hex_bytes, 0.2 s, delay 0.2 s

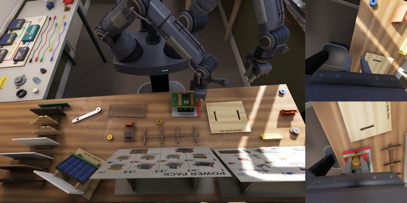R 137 718 414, 0 100 0, -19 0 -98, 22. L 374 677 484, 0 100 0, 17 0 -99, 27. Base. Camera 1659, -10 87 49, 99 11 0

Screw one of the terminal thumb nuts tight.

8027F97FA8008002D8A99800800800800800800C19800800800
